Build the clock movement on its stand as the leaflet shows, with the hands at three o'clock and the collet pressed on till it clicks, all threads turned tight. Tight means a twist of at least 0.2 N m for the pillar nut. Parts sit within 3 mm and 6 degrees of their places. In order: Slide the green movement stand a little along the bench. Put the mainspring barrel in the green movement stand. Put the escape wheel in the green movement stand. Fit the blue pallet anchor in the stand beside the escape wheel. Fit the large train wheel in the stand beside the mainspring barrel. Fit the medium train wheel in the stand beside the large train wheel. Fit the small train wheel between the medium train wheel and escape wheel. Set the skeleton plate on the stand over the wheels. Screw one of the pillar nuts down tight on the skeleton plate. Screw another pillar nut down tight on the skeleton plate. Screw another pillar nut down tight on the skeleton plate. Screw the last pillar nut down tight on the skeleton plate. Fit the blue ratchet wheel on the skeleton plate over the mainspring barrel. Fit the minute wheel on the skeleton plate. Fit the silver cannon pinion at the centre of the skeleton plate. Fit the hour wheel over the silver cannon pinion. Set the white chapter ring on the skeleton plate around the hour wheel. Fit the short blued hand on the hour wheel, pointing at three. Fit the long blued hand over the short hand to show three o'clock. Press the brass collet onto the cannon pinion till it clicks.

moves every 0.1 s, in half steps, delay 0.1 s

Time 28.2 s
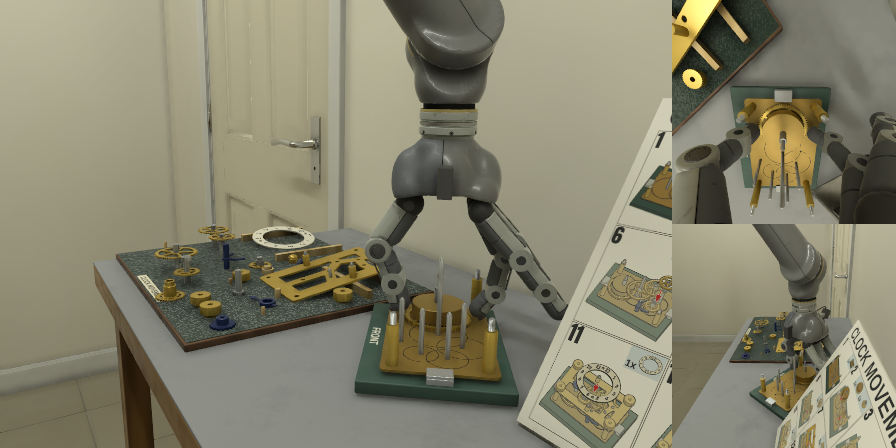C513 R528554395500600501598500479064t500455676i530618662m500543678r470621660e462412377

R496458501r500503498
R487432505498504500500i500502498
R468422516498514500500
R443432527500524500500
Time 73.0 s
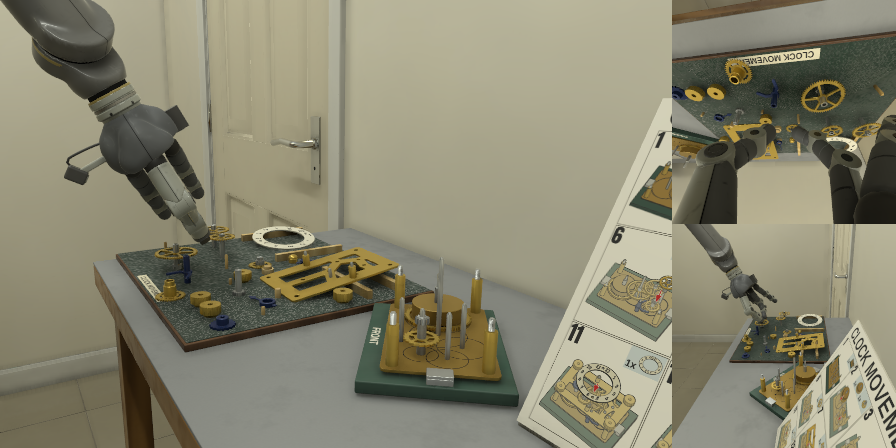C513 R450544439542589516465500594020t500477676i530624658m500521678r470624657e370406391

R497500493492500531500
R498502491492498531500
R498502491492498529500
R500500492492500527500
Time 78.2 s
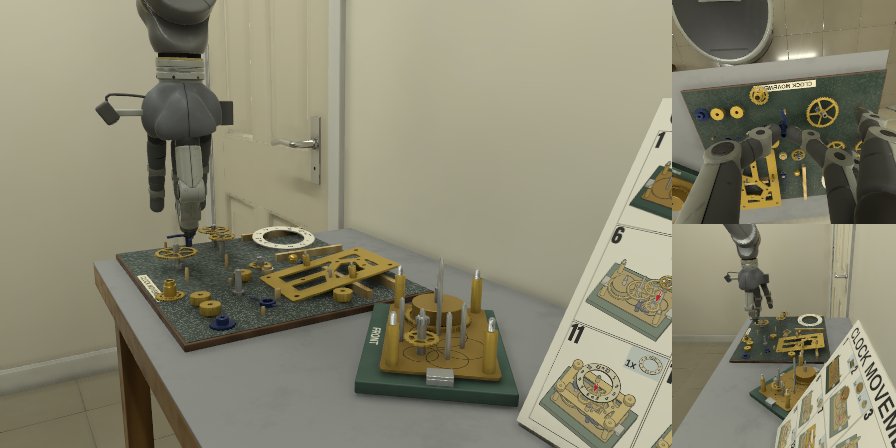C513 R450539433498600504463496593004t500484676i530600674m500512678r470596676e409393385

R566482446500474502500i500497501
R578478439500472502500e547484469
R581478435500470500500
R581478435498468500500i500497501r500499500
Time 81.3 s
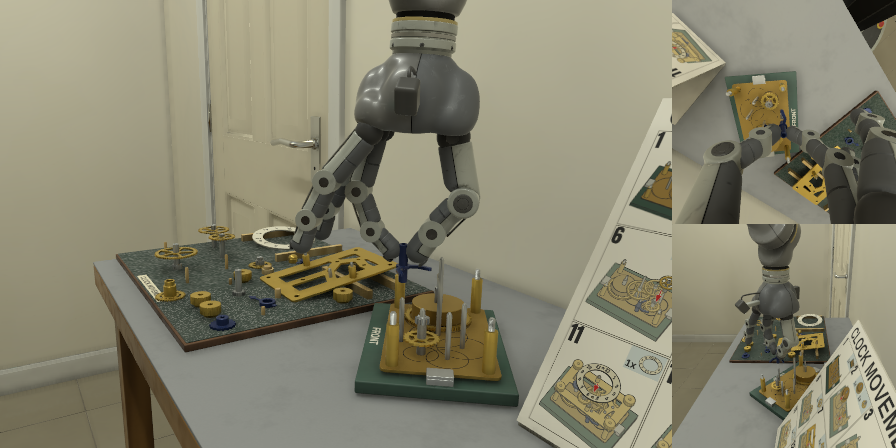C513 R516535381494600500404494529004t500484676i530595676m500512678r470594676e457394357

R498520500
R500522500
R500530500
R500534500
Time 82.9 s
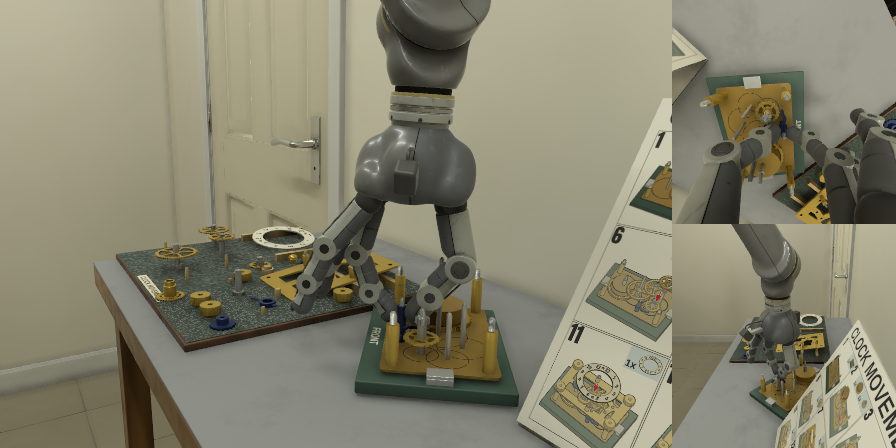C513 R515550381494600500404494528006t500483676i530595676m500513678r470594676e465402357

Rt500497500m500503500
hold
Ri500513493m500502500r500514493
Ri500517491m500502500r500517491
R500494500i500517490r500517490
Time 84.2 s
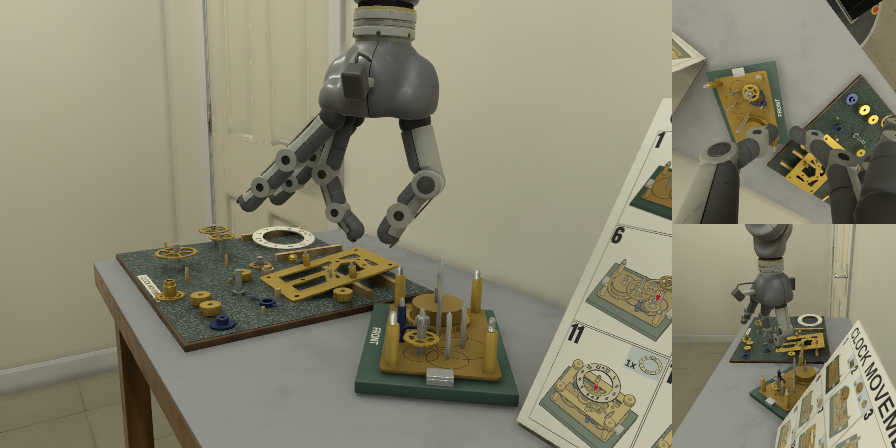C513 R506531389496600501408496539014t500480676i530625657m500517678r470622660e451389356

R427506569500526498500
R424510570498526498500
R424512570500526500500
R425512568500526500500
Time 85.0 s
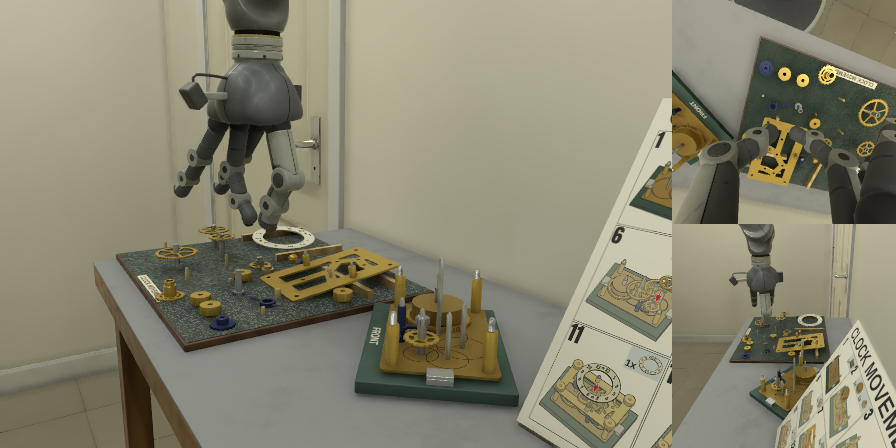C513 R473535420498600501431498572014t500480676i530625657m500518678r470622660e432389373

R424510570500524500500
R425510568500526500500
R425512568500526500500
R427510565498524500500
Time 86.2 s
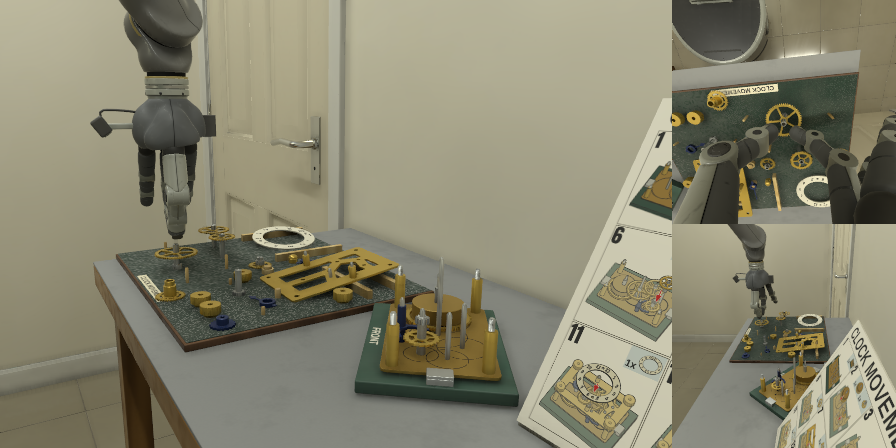C513 R440545450500600500464500593014t500480676i530625657m500518678r470622660e408401394

hold
R502500500
hold
hold
hold
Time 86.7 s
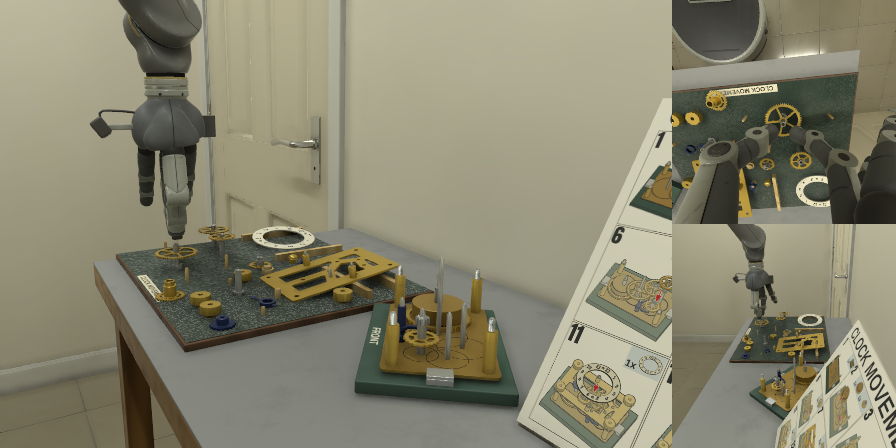C513 R440545450500600500464500593014t500480676i530625657m500518678r470622660e408401394

R500504500t500492500m500508500
R500506500t500484500m500516500
R500508500t500477500m500523500
R502508498t500478500m500521500
R502508498
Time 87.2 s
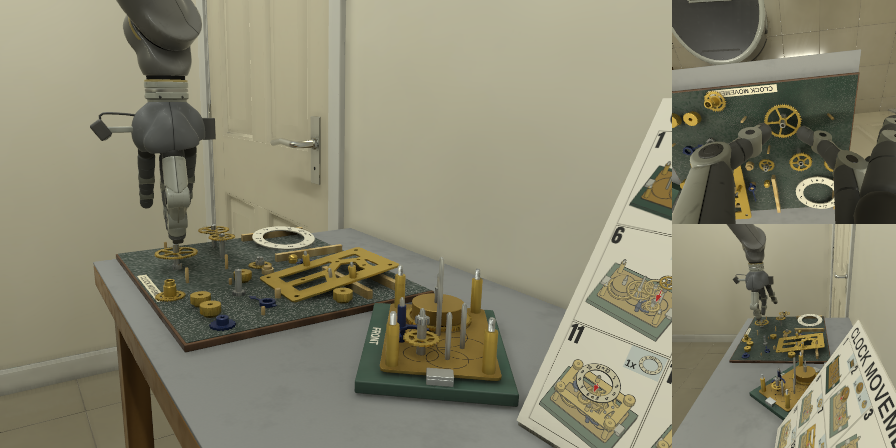C513 R440546450500600500464500593049t500463676i530625657m500536679r470622660e408402395

R500510498
R500524500
R500538500
R500534500
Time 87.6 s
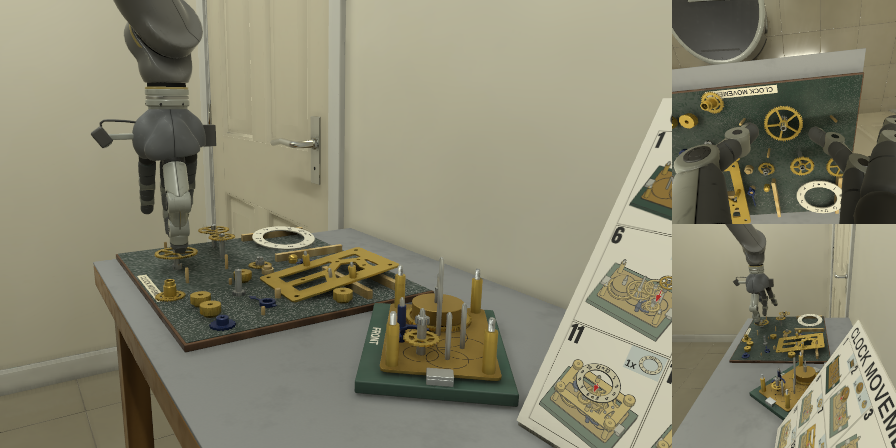C513 R440549450500600500464500593068t500453676i530625657m500545678r470622660e409404396

R500522500
R500510500
hold
hold
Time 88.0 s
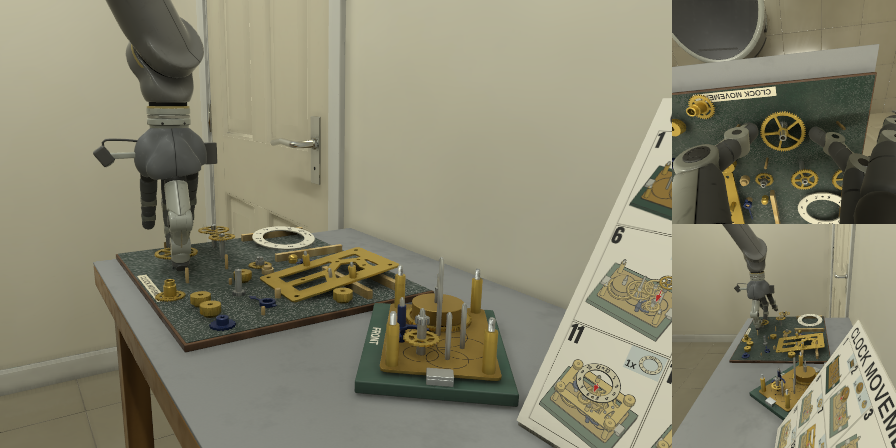C513 R440555450500600500464500593069t500452676i530625657m500545678r470622660e410407398

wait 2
Rt500505500m500495500r500503497
hold
Rt500505500m500495500
Rt500505500m500495500
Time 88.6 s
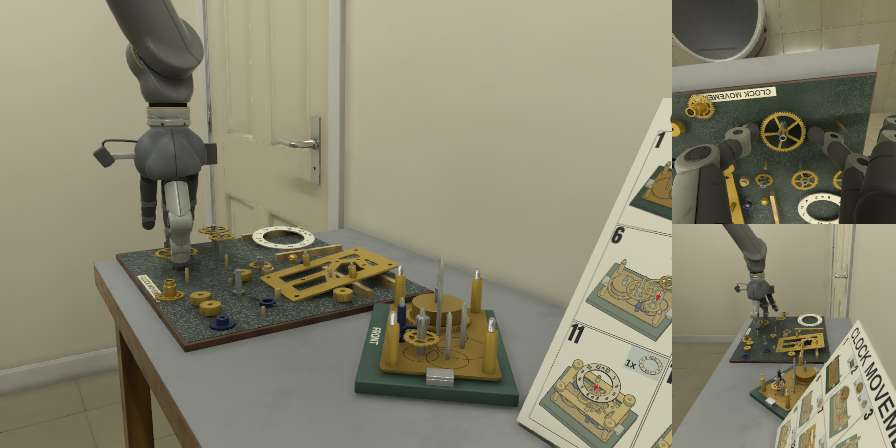C513 R440555450500600500464500593063t500455676i530625657m500542678r470621660e410407398

Rt500505500m500494500
Rt500506500m500494500
Rt500506500m500494500
Rt500502499m500496499r500503497
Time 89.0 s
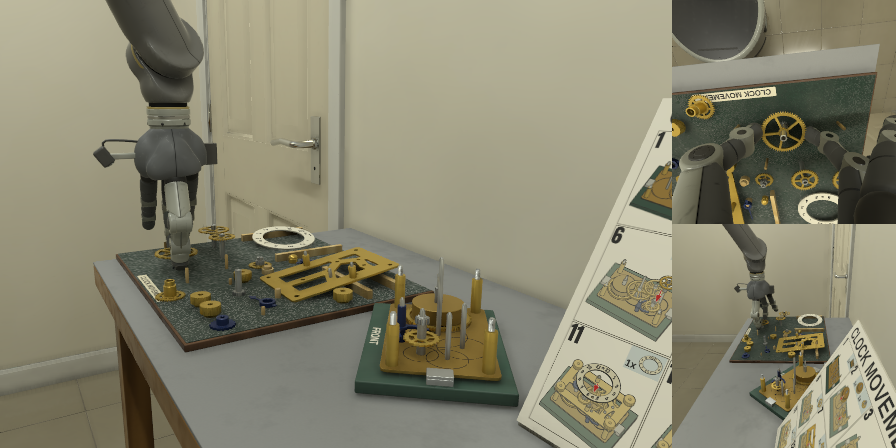C513 R440555450500600500464500593053t500460676i530625657m500537679r470621660e410407398

Rt500505499i500497503m500491498r500501499
Rt500506498i500492507m500490497r500496503
R500494500t500507498i500491508m500489497r500493505
R500484500i500491507m500490498r500493505
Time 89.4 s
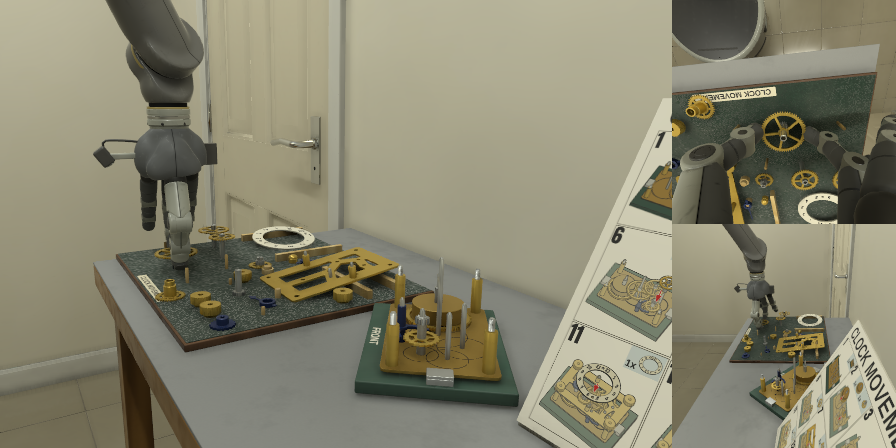C513 R440555450500600500464500593051t500461676i530622660m500536678r470618663e410407398

R500468498t500507499i500491506r500496503
R500450500i500493505
R500446500i500492505r500501499e484470476
R498456500i500492505
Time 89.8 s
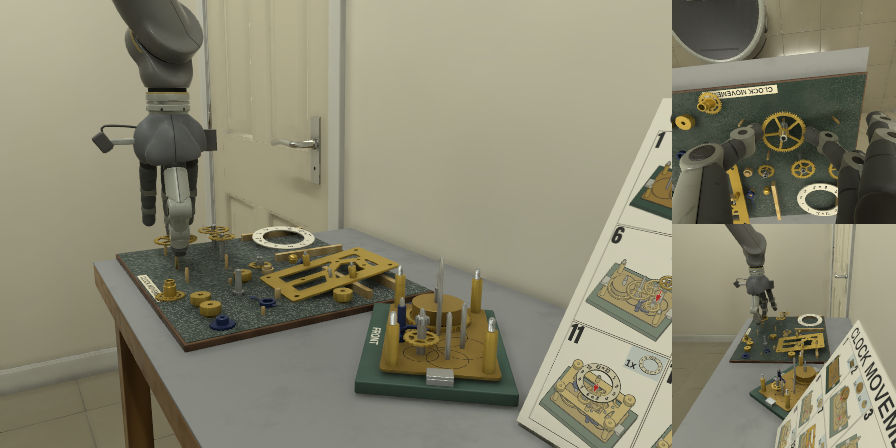C513 R440548450500600500464500593051t500461676i530610668m500535678r470608670e409403395

R500474500
R502490500i500495503
hold
hold
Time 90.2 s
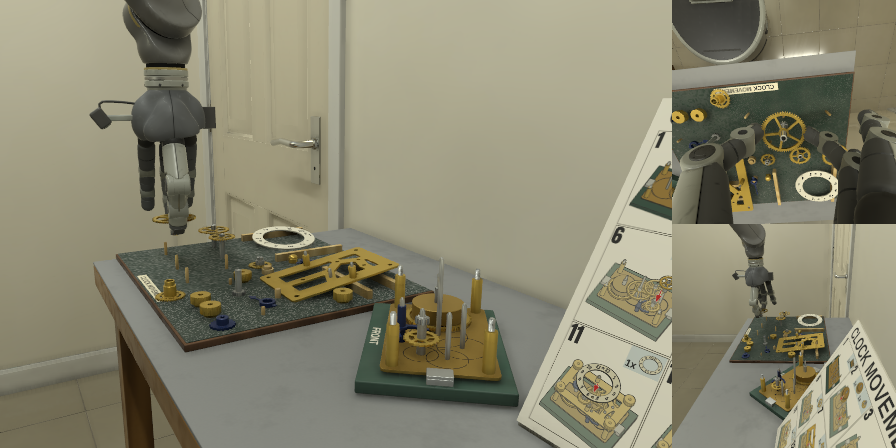C513 R440542450500600500464500593051t500461676i530603673m500535678r470604673e408399392

hold
R507498493500506500500
R517494485500512500500
R532492474500522500500
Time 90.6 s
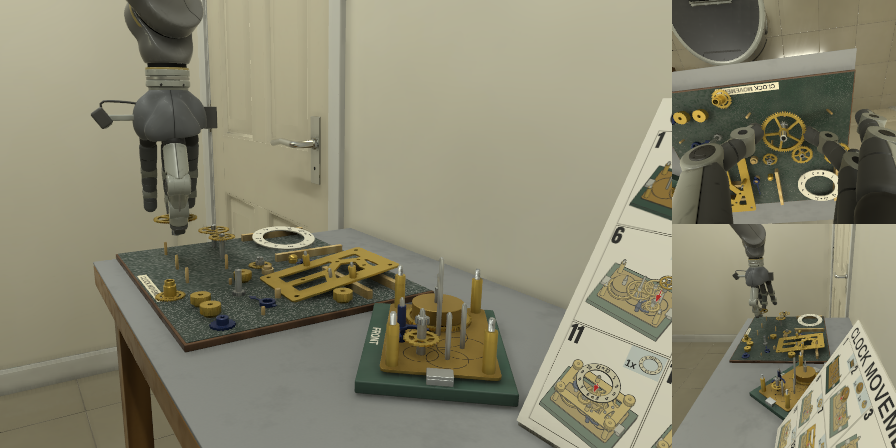C513 R441542450500600500467500594051t500461676i530601674m500535678r470603673e408399392

R544490466500532500500
R551490461500536500500
R551490460500538502500
R549488461500538502500
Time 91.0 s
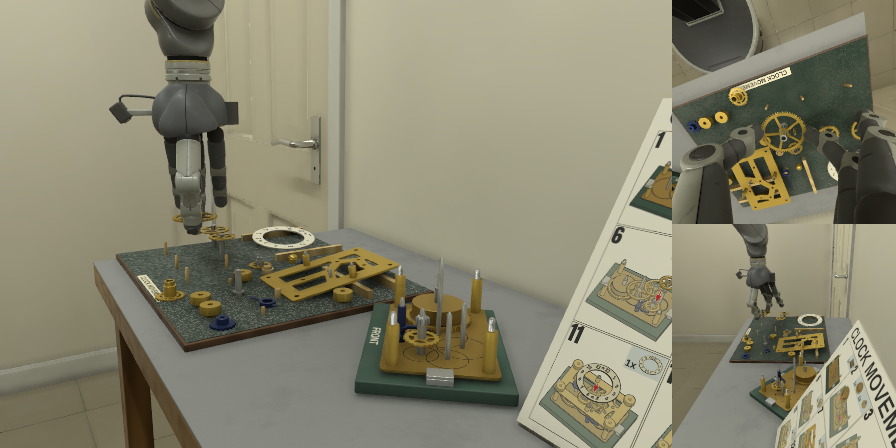C513 R451540442500600500490500600051t500461676i530601674m500535678r470603673e410397390

R551488461500536500500
R551488461500536500500e507494493
R551490460500538500500
R549490459498538500500
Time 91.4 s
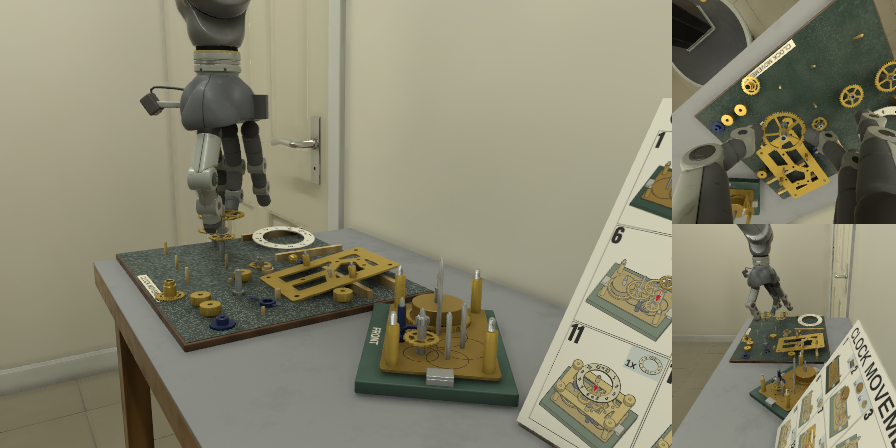C513 R462537434499600500519500598051t500461676i530601674m500535678r470603673e414395387

R551490460498536500500
R550488463500536500500
R551488461500536500500
R549488461500536500500
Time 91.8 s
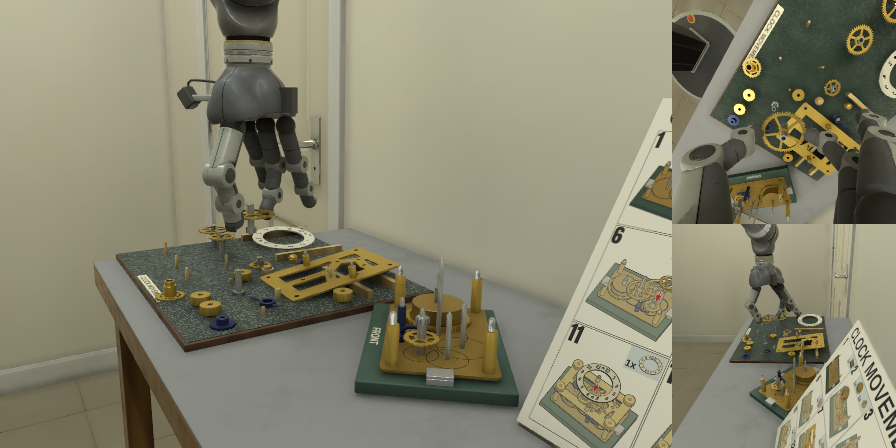C513 R473535425499600500546500589051t500461676i530601674m500535678r470603673e417394386

R551490460500538500500
R551490460500538500500
R551490461500536500500
R551488461500536500500e512504500
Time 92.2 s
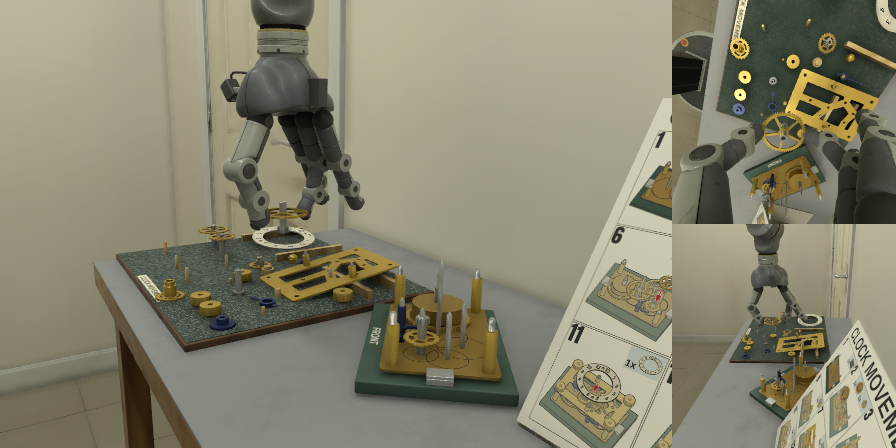C513 R485533416499600501569500572051t500461676i530601674m500535678r470603673e421394384

R549488461500536500500
R549490461500536500500
R551490461500538500500
R551488461500538498500
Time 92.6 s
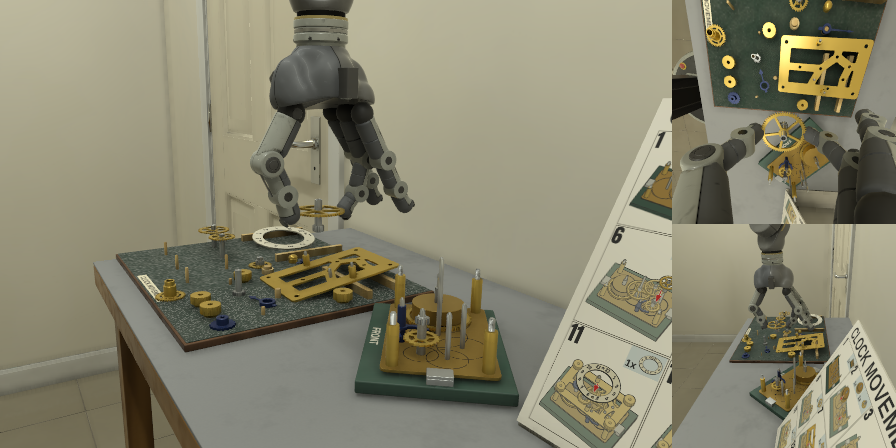C513 R496530408499600501587500550051t500461676i530601674m500535678r470603673e425395384

R549488459500536498500
R551490460500536500500
R551490461500538500500
R551490461500538500500e521516506
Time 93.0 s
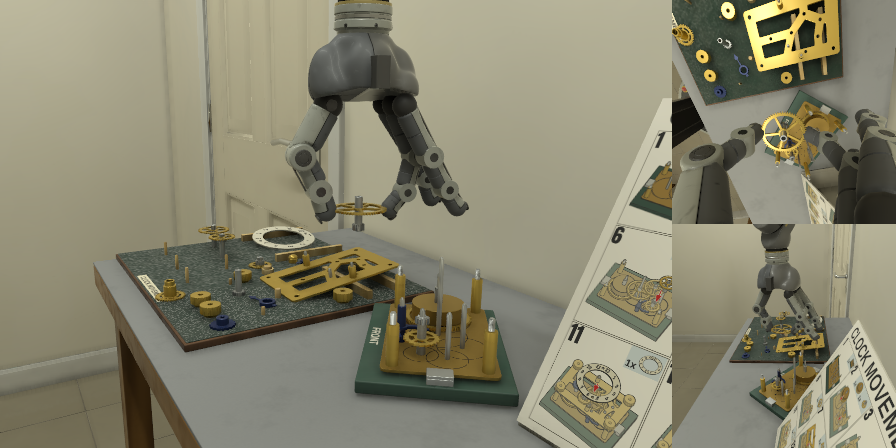C513 R507528399500600501597500523051t500461676i530601674m500535678r470603673e430397384

R549488461500536500500e523518507
R549488461500536500500
R551490461500536498500
R548498463500534498500
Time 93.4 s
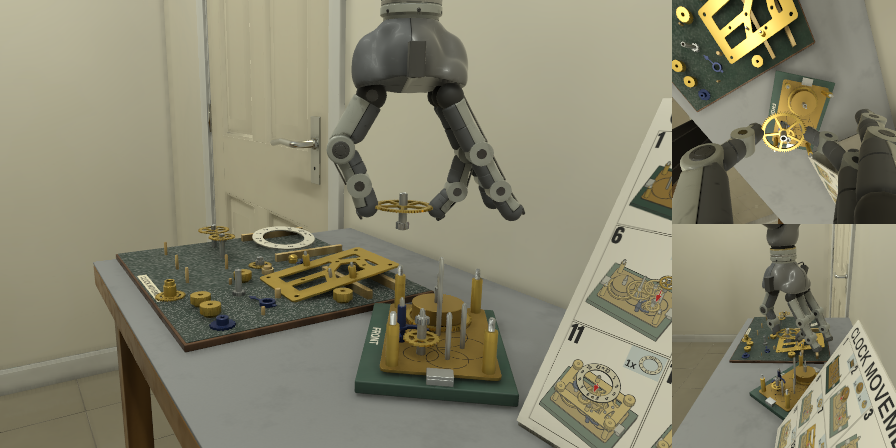C513 R518525390500600502600500494051t500461676i530601674m500535678r470603673e435400385

R541506468500530500500
R527518479500520500500
R512524490500510500500
R503516496
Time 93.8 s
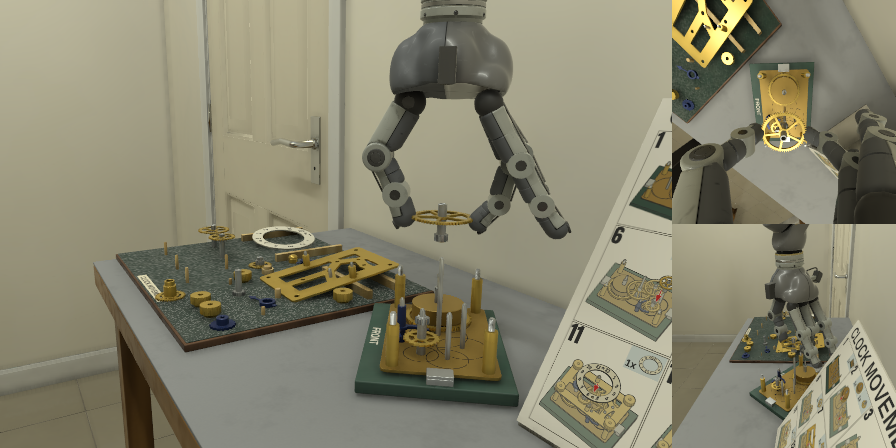C513 R526528385500600502597500475051t500461676i530601674m500535678r470603673e442405386

hold
R500500500
hold
hold
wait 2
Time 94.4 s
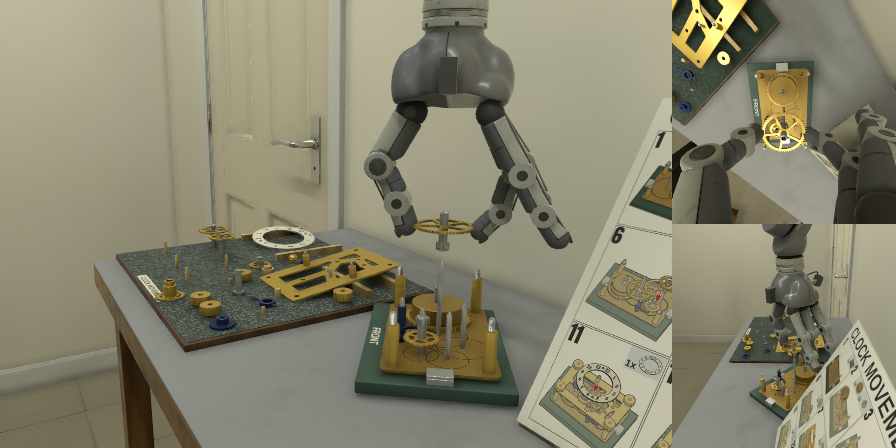C513 R526529384500600501597500475051t500461676i530601674m500535678r470603673e443406386

R498506498
R498512498
R500516500
R500518500
R500524500
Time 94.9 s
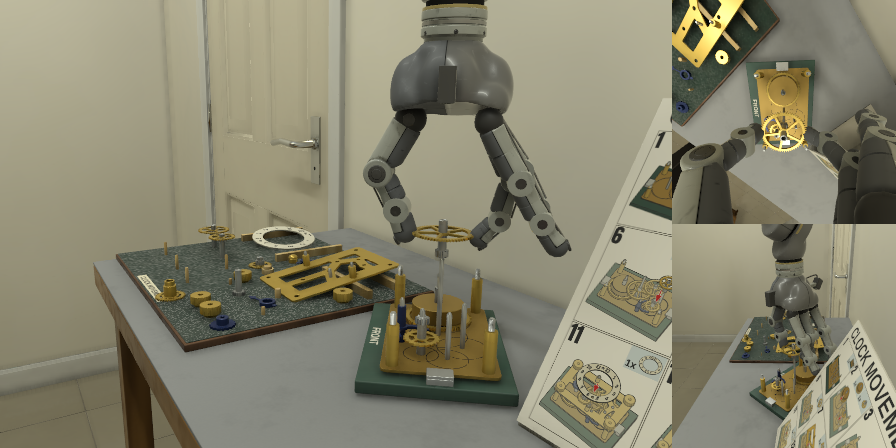C513 R526532384500600502597500475051t500461676i530601674m500535678r470603673e444407386

R500532498
R500538500
R500538500e509524514
R500536500
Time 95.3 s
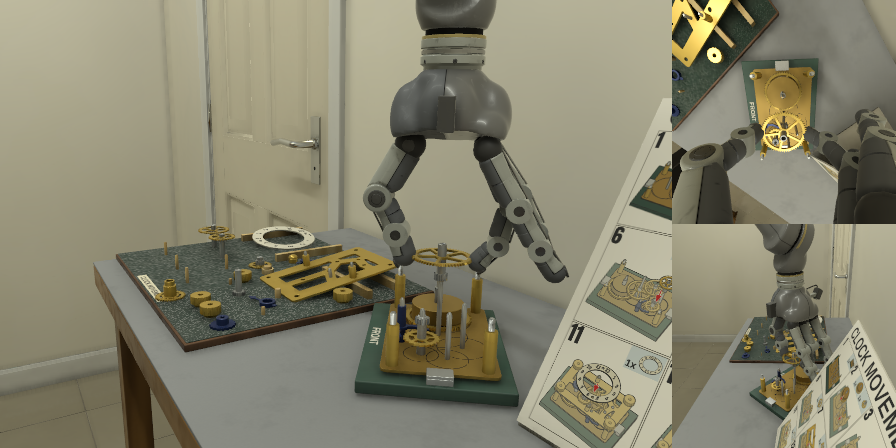C513 R526540384500600501597500475051t500461676i530601674m500535678r470603673e447412389

R500536500
R500538498
R500538500
R498532500
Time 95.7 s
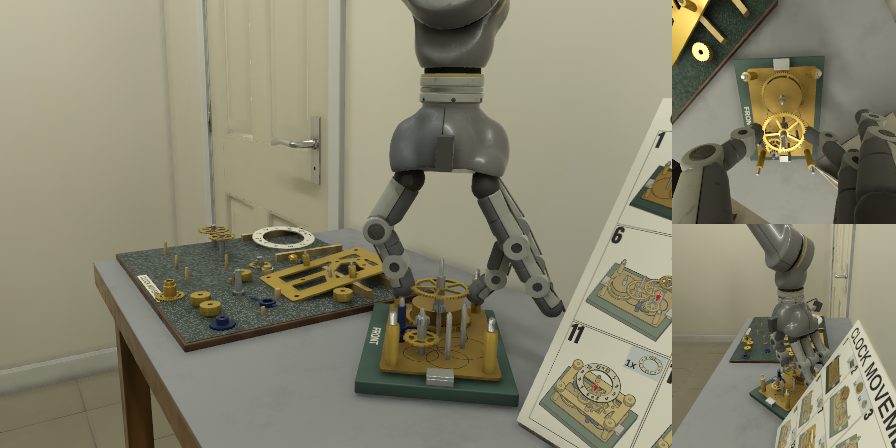C513 R526547384500600501597500475051t500461676i530601674m500535678r470603673e449416390

R500524500
R500514500
hold
hold
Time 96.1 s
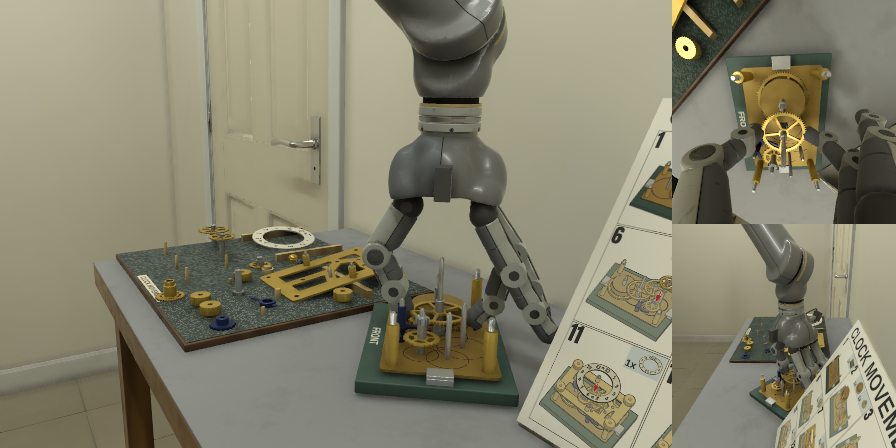C513 R526553384500600501597500475051t500461676i530601674m500535678r470603673e451419391

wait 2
Rt500503499m500495499r500502499
Rt500499500m500499500r500501500
Rt500498500m500501500
Rt500497500m500503500
Rt500496500m500504500r500499501
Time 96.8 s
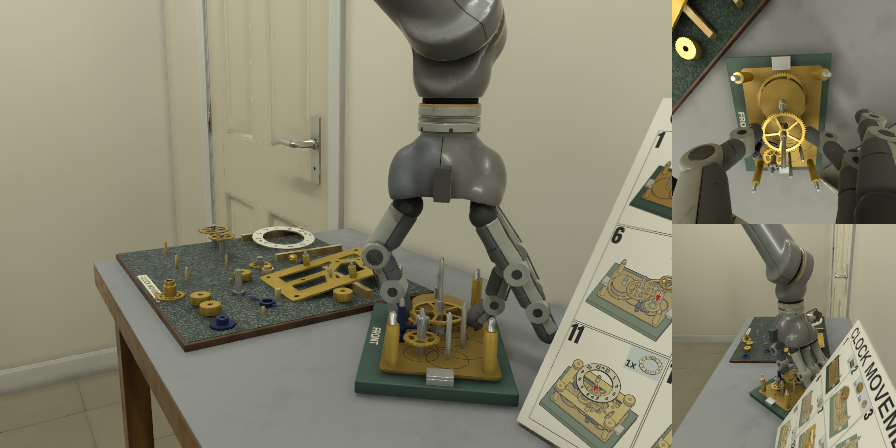C513 R526552384500600502597500475054t500459676i530601674m500537678r470604673e451419391

Rt500496500i500507496m500505500r500506496
Rt500498500i500513491r500513491
Ri500517488r500511492
R500494500i500516488r500511492
R500482502i500511491r500510492
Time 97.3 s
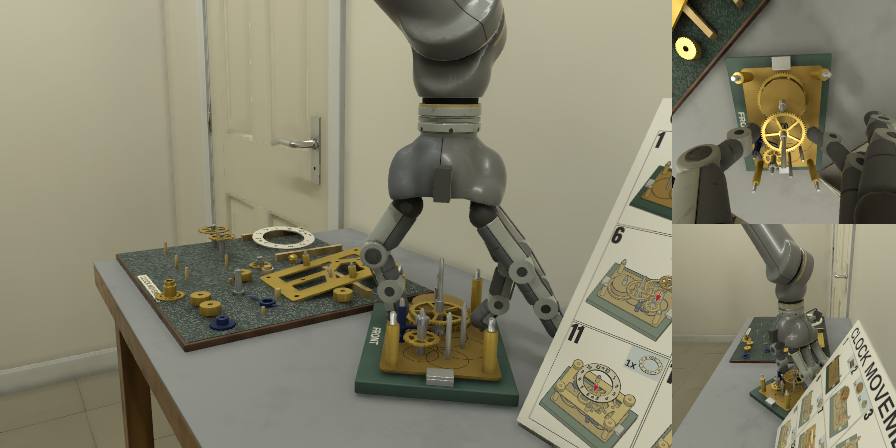C513 R526552384500600502597500475062t500456676i530612667m500542678r470613666e451419391

R498464510i500507495r500508493
R496450520500502500500r500505495
R493450535i500502498r500503497
R489464551498502500500r500505496
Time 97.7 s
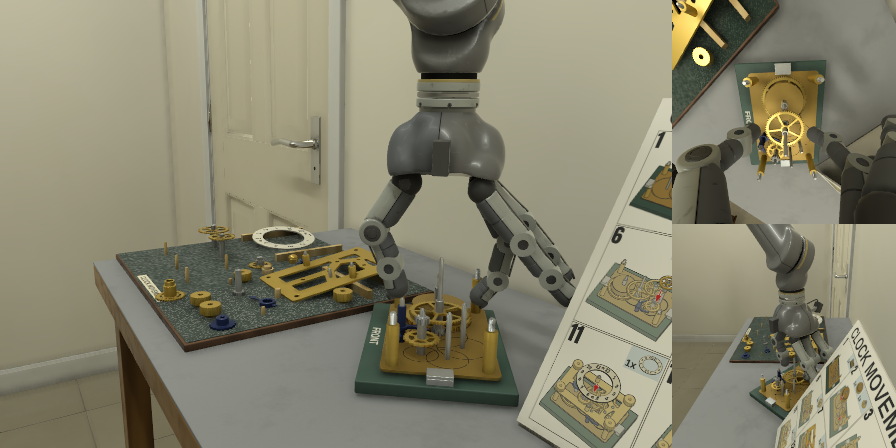C513 R525545387501600502597500474062t500456676i530623658m500542678r470621660e448415390

R488480569498504500500
R484492587500504502500e469520532
R481498592500504502500r500501499e468526534
R477502589500504500500e469524530
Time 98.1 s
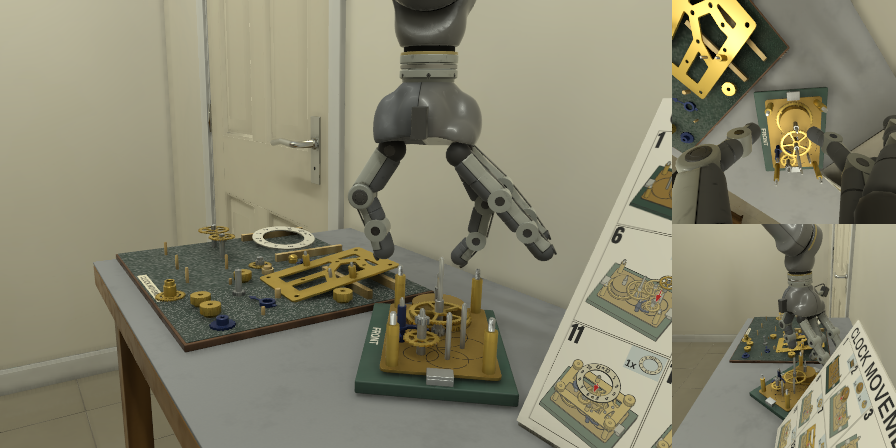C513 R523540401500600501596500471062t500456676i530624657m500542678r470625657e440415395

R479502571e475518521
R484502546500502500500
R493500523
R498500510
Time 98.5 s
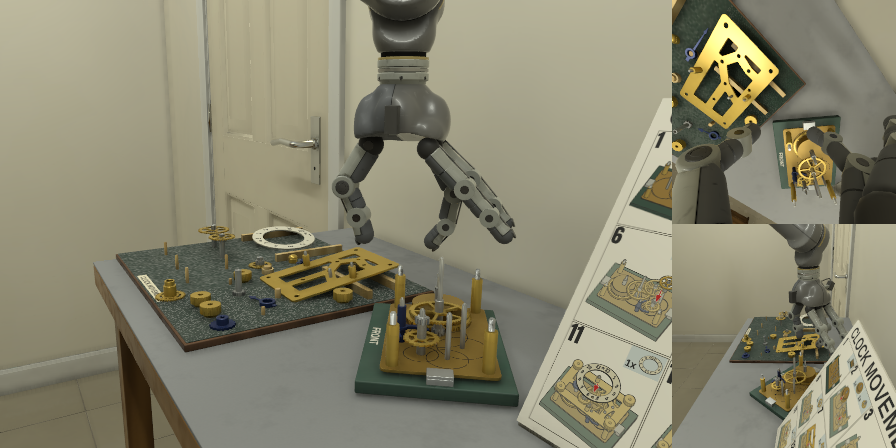C513 R518540417500600500595500469062t500456676i530624657m500542678r470625657e435420401

hold
hold
hold
Rt500497501m500502501
